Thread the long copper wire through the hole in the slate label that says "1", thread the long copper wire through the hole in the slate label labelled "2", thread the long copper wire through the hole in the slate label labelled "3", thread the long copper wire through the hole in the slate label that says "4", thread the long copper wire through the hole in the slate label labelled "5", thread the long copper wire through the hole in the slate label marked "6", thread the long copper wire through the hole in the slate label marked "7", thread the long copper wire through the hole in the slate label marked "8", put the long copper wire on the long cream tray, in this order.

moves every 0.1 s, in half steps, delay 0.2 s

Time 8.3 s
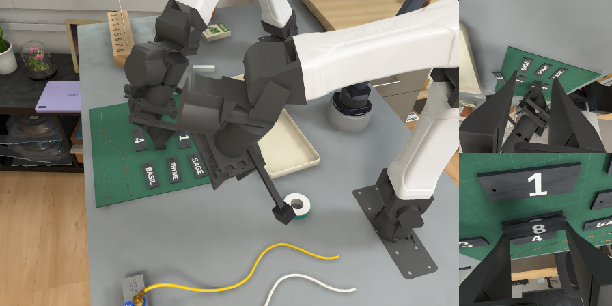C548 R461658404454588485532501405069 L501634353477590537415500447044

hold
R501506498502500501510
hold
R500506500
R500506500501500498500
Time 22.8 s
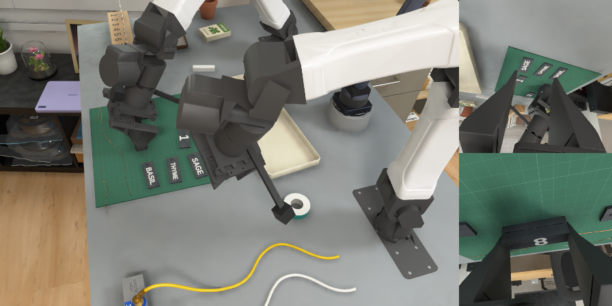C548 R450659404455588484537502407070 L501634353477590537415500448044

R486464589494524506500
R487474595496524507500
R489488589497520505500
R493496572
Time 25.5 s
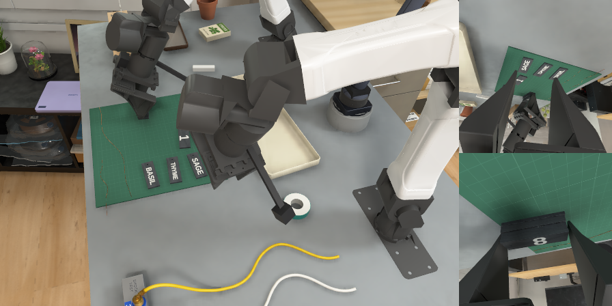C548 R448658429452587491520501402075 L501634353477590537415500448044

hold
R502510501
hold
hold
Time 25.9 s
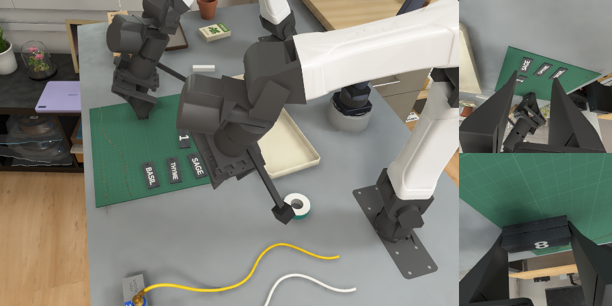C548 R448659430452587492520502402075 L501634353477590537415500448044

R501510503501500498460
R502510501501500498460
R502510497498500499460
R502510497498500499490
R502502497498498499490
R501484496497498501490
R517472492497496501500
R545464494496494502500
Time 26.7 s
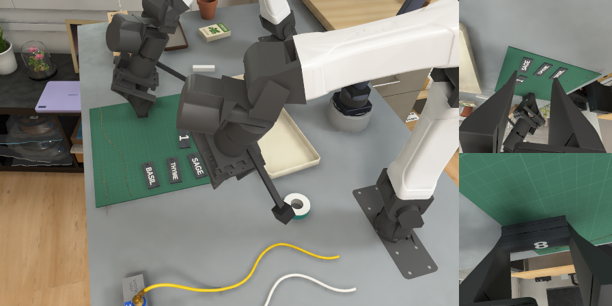C548 R448659431452587492520502402070 L501634353477590537415500448044

R571462495495492504500
R593468495494490506500
R598480498496490507500
R590492503497492505500
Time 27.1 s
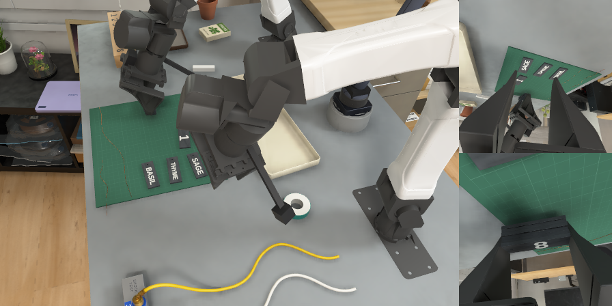C548 R455656431453588491523502403070 L501634353477590537415500448044

R573498503
R549498502
R530496498
R512494496497500505500
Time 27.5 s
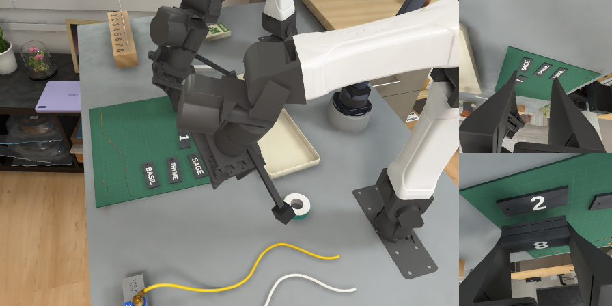C548 R471655431453587488528501404070 L501634353477590537415500448044

hold
hold
hold
R496496492
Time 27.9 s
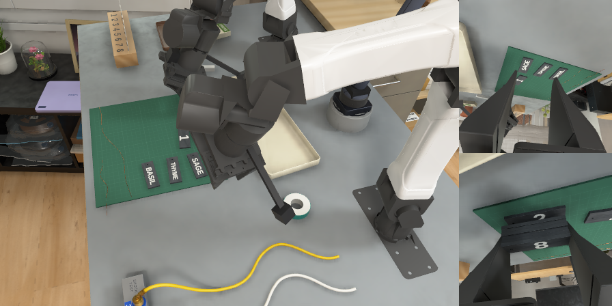C548 R475656432453587488528502404070 L501634353477590537415500448044

R496502492498502503500
R496508492
R496512492
hold
hold
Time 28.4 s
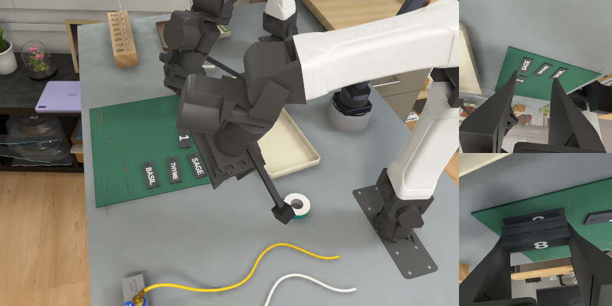C548 R475657431453587488528501404070 L501634353477590537415500448044

R493498496
hold
R494498494499500504510
hold
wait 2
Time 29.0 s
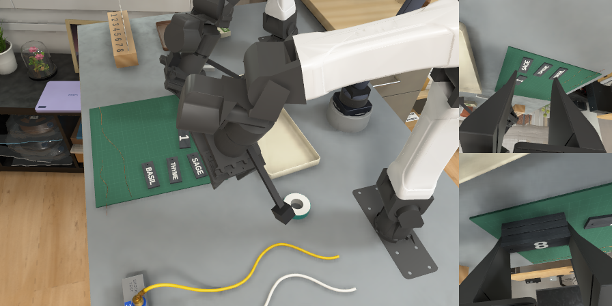C548 R475658431453587488528501404070 L501634353477590537415500448044

R497500498499500502500
R497506498500500500500
R500510500
R499514502501500498500
R502514504
R501512503
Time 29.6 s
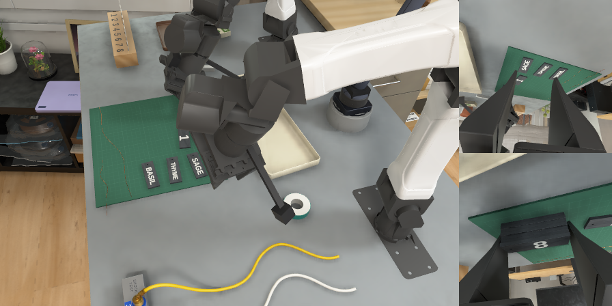C548 R475658431452587488527502404075 L501634353477590537415500448044

R501510503
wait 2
R501510503501500498460
R501510503501500498460
R501510503499500497460
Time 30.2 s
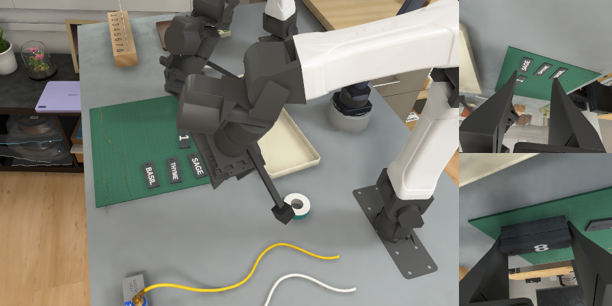C548 R475659431452587488527502404075 L501634353477590537415500448044

R501510503499500497490
R502500501500500500490
R500484500500500500490
R500472483499500502500
R495464453497504501500
R489462420494508506500
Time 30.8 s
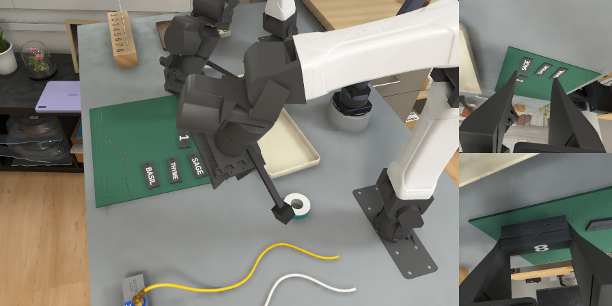C548 R475659432453587489527502404070 L501634353477590537415500448044

R488470393494510506500
R490482392496510507500
R492494401498508503500
R493498421498506503500
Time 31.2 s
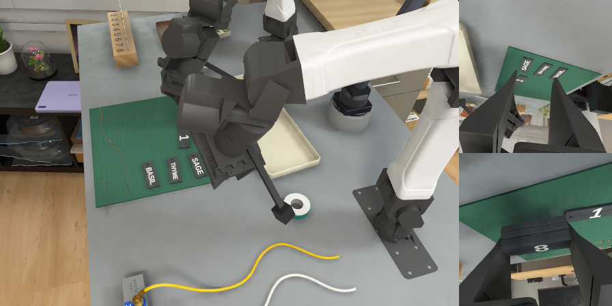C548 R475655422452587490524502403070 L501634353477590537415500448044

R492500440
R494498459
R493494474
hold
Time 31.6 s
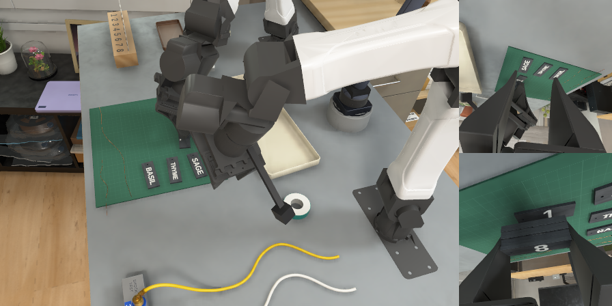C548 R475655408452587491521502402070 L501634353477590537415500448044

hold
hold
R496498492
R497504493498502503500
R497508493
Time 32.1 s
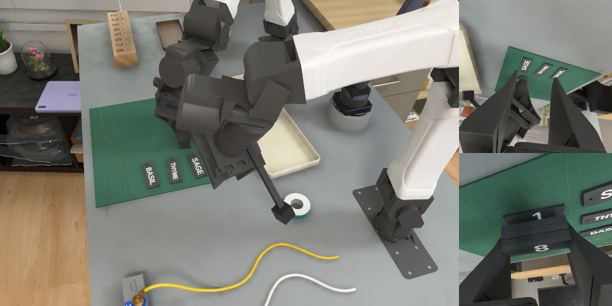C548 R475655406452587491521502402070 L501634353477590537415500448044

R497510493
R496508495
hold
hold
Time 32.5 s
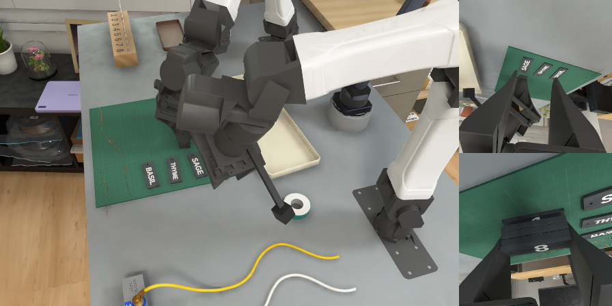C548 R475657406452587491520501402070 L501634353477590537415500448044

hold
R496498495499502502510
hold
hold
R499500494501500503500
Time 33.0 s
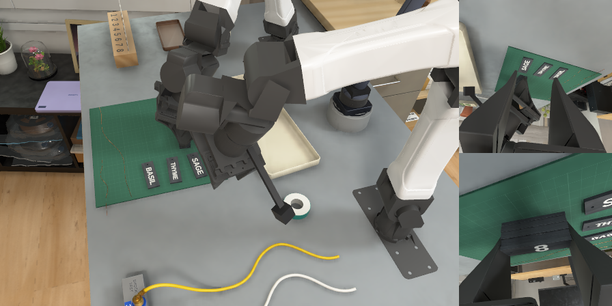C548 R475658406452587492520501402074 L501634353477590537415500448044

R497502498
R497508501500500500500
R499514502501500498500
R502518504
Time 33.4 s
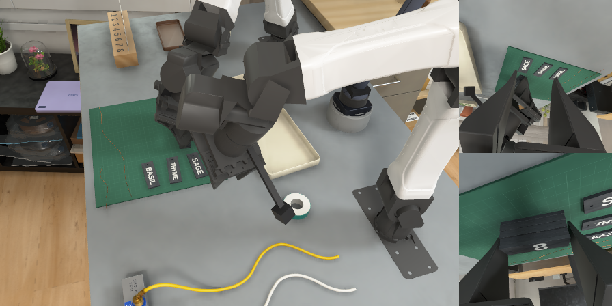C548 R475658406451587492520501402075 L501634353477590537415500448044

R503516507
hold
hold
R502512504502500497460
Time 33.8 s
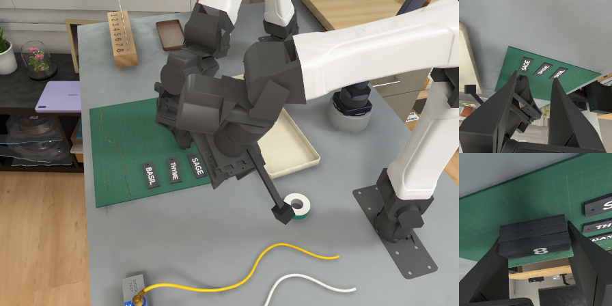C548 R474659406451587491520501402075 L501634353477590537415500448044

R502512504502500497460
R502510504504500498460
R501510503501500498490
R499510504501500498490
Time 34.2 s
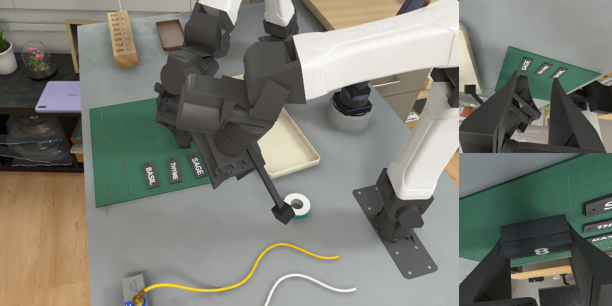C548 R474659406451587492519502402070 L501634353477590537415500448044

R502510504501500498490
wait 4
R502510504501500498510
hold
hold
hold
R502502501
R500488500
R497474501500500500500
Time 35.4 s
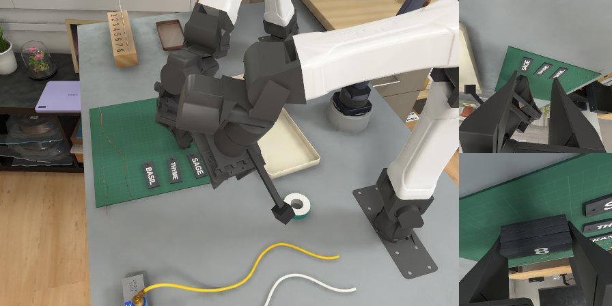C548 R474659406451587492520502402075 L501634353477590537415500448044

R498462496
R497454498497500501500
R497446498
R502442501499498502500
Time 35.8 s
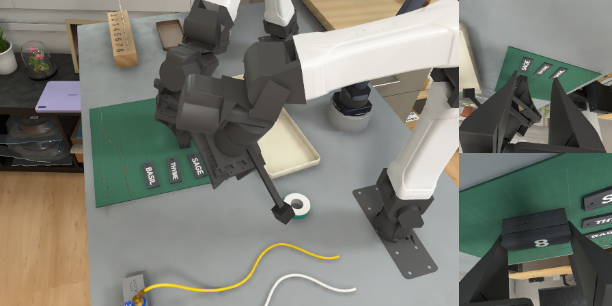C548 R474656406452587493520502402075 L501634353477590537415500448044

R504440508503494507500
R505446521508488510500
R510456531513478516500
R516468537518472519500
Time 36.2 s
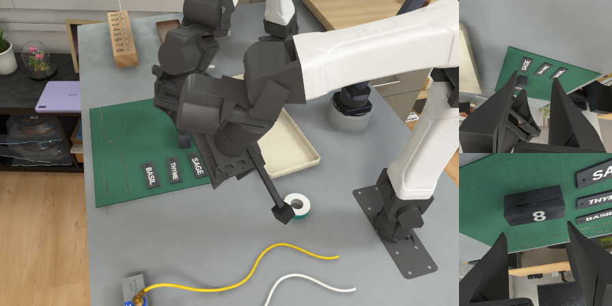C548 R475647407450587492521503402075 L501634353477590537415500448044

R520476545523468523500
R518478546523468523500
R516478544522466524500
R516478544522466524500 L495502511500502500500
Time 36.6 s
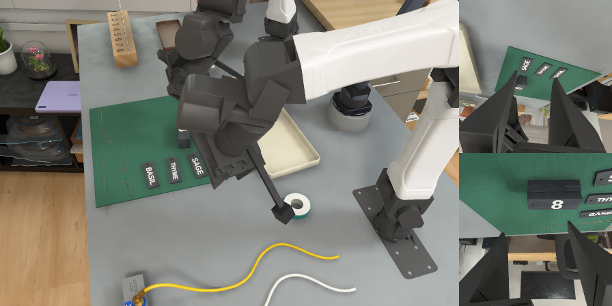C548 R477642413442581492536517408075 L501634353477590537415500448044

R517480543522466524500 L488506525500506500500
R517480543522468524500 L478510548498508499500
R517482543522468524500 L469516571497512498500
R517480543522468524500 L460518591497514498500
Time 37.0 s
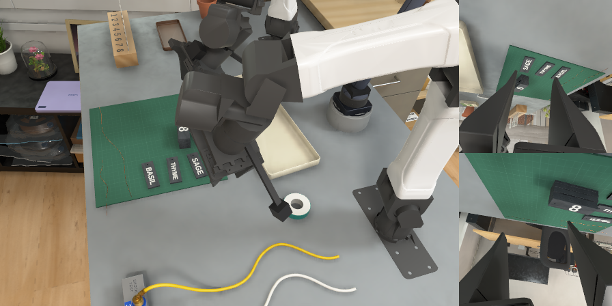C548 R480638421433574490549534420075 L500635355478590538414500449044

R518480541522466524500 L455522607495518497500
R518480541522466524500 L450524614495518497500
R518480541522466524500 L449526615495518497500
R517480543524468526500 L451528616495518497500
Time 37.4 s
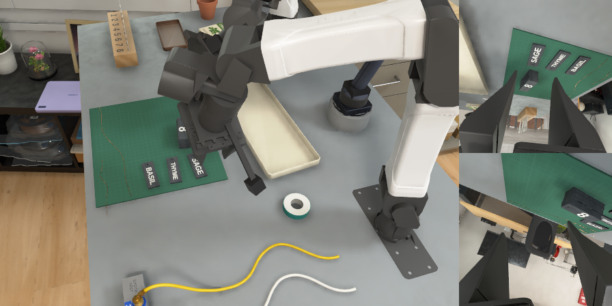C548 R483635428426565485557551436075 L494638370483591537410501457044

R517480543524468526500 L450528618495520497500
R517480543522468524500 L451530619495520497500
R519480544522468524500 L452530617496520495500
R518482541522470522500 L458528609496518495500
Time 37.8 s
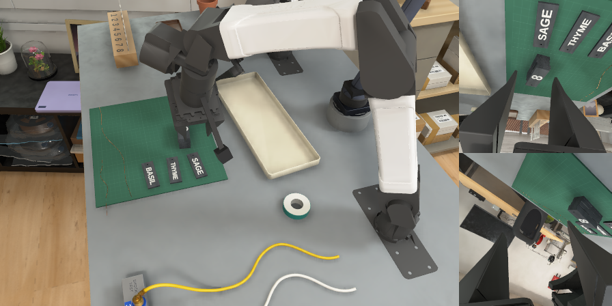C548 R485632434421557479560565453075 L486641387488592537406502466044

R516484537520472521500 L462528595496516495500
R513488531516478516500 L474528574496512495500
R510490524511482512500 L485530548
R507494514506488509500 L493528524497504498500
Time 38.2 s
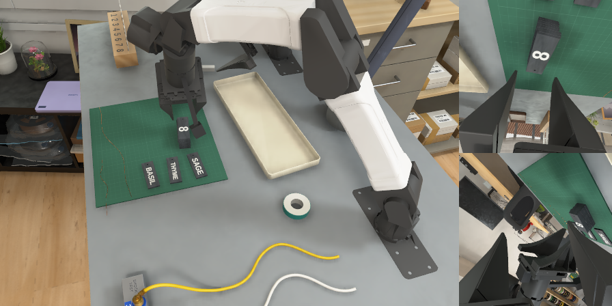C548 R489629441418549470557578474075 L477646408495593536403503477044

R504496508504494505500
hold
L498502503
hold
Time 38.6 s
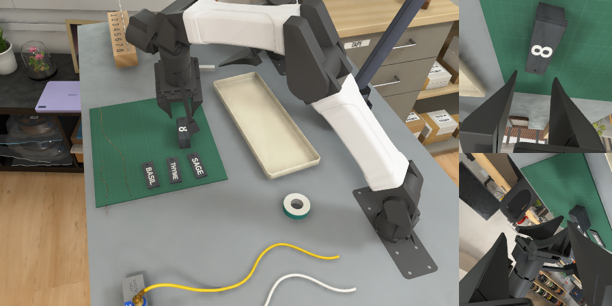C548 R490628444418547467555581481075 L476650412497594535402504479044

L499510502
L501524503496502499500
L502538504491502499500
L503548502488502499500
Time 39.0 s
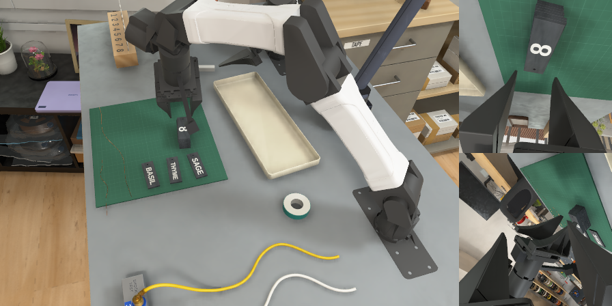C548 R490628444418547467555581481075 L476650412496594535402504480044

L503550499487500498500
L501546498487500498500
L500536500
L499522502
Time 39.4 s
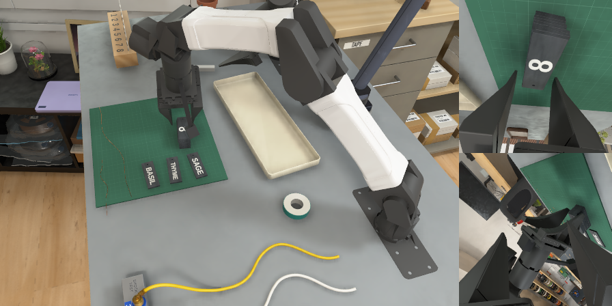C548 R490628444418547467555581481075 L476656412497596529402503480044

L498510503
hold
hold
R499500502502500501477 L498508503499500502460
L498508503499500502460
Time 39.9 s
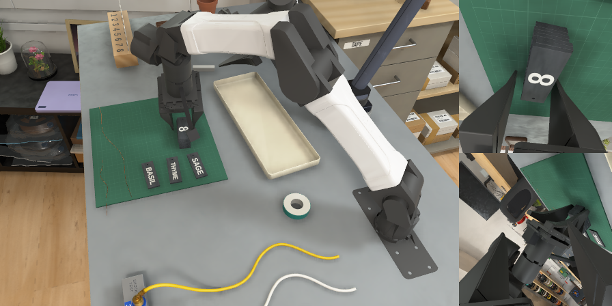C548 R490628444418547467555581481075 L476659412498596526402503480044

R502500501 L496510502499500502466
L499510502
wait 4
L498500499
L496484492500500500500
L496466488501494498500
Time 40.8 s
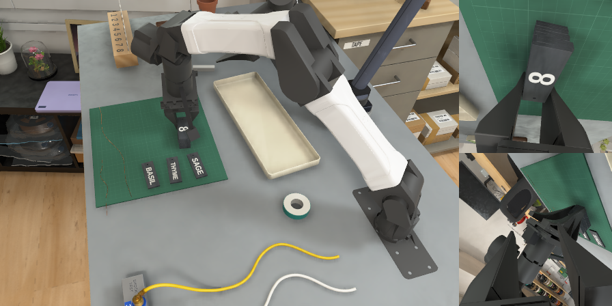C548 R490628444418547467555582481052 L476659412497596526402503480025

L494448484505486496500
R499500497502498504500 L490444483509476497500
R501500491506494506500 L487450487511468498500
R502502479511488509500 L488458492511466498500
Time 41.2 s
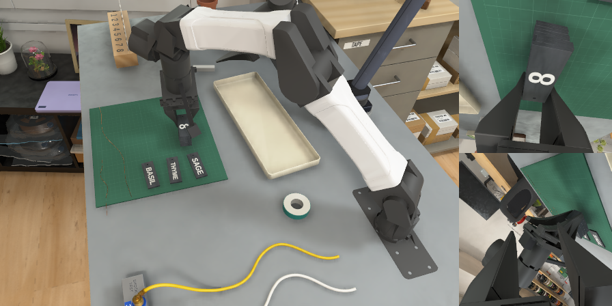C548 R490628444418547467554582481052 L476655410499596527403506476025

R502502468514480514500 L492460497512464496500
R503504459517474518500 L493458500514464497500
R505504453520472521500 L493458500516464498500
R506504448522470522500 L490460501516464498500
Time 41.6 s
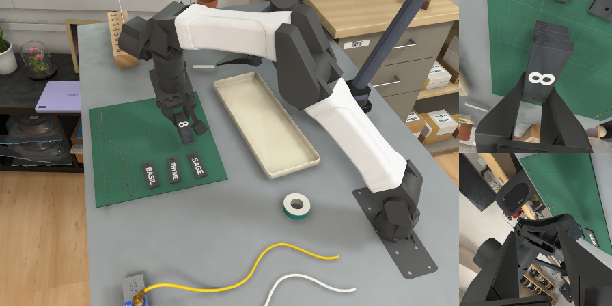C548 R490628440418544463551586490052 L475651408497595531410511457025

R505504446523468523500 L491464499514464497500
R506504448522468524500 L494468498512464496500
R506504448522468524500 L495470497513464495500
R507506447523468523500 L494468498513464495500
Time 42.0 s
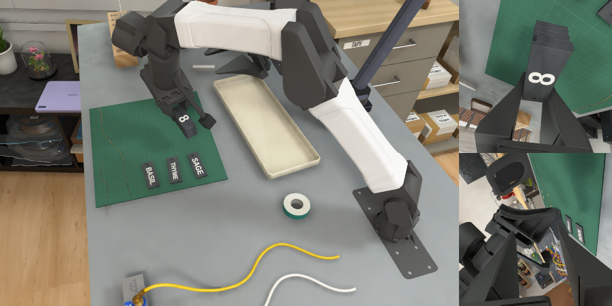C548 R491628431420539453539592509052 L474646408492593537422517440025

R507506447523466523500 L493466500513466495500
R509506448523466523500 L493466500514466497500
R509506448523466523500 L493466500514464497500
R506508448522470522500 L493466500515464496500
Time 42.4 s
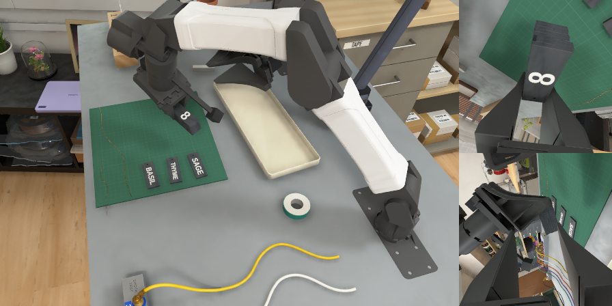C548 R492629422425535444523594527052 L473644407489591540436525427025

R505508450518472519500 L493466500515464496500
R497510457514478514500 L493466500515464496500
R489512466509486508500 L496466499513466495500
R485512476 L494468501512468496500
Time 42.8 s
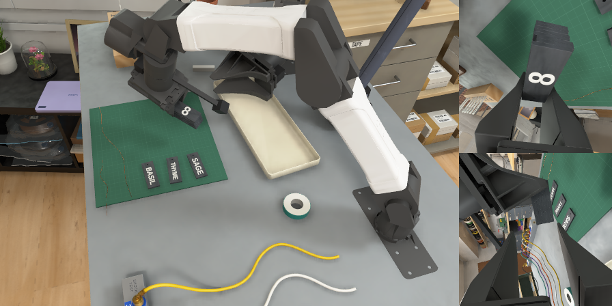C548 R493629414431533435505591540052 L473641407483589543454532417025

L494470501511474498500
R494498491 L496474502510482499500
hold
hold
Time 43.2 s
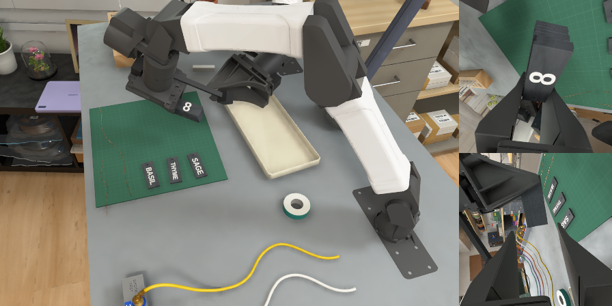C548 R491632410433533433502590543052 L472638406479587544470537412025

hold
R490500486499500502500
R481504475
R472510467498500503500
R469512464496502502500 L496482502
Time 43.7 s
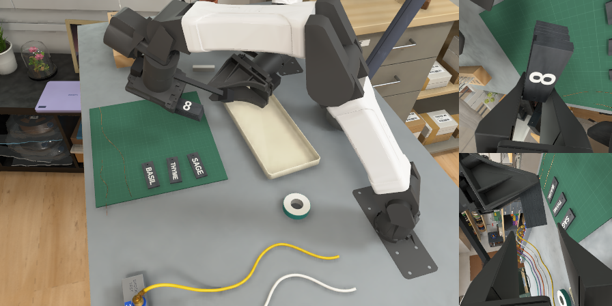C548 R491631410433533433502590543052 L472638406479587544472538412025

R465514462
R465512462
R469510467
R475508473
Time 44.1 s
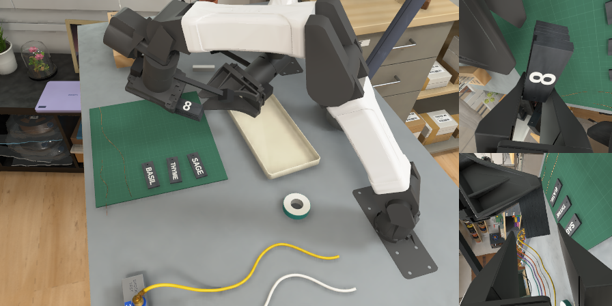C548 R486634404432532434501591542052 L472638406479587544473538412025

R483506482
hold
hold
hold
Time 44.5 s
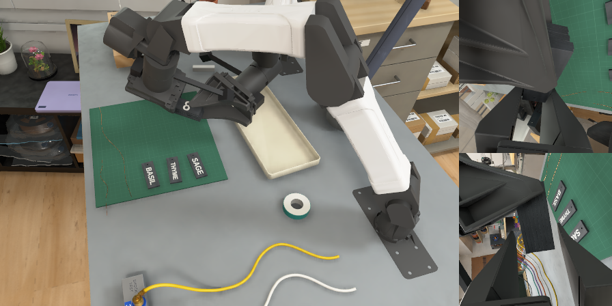C548 R482635400432531434501591542052 L472638406479587544472538412025

R497498498499500502476
hold
hold
hold
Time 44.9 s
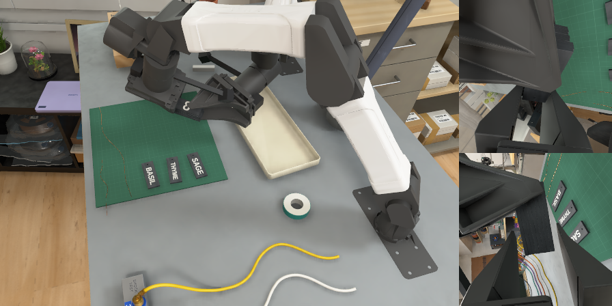C548 R481636399432531434501591542039 L472638406479587544472538412025

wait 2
R498494496499500502507 L498484503505498503521
hold
R495494497497500501500
R495490497
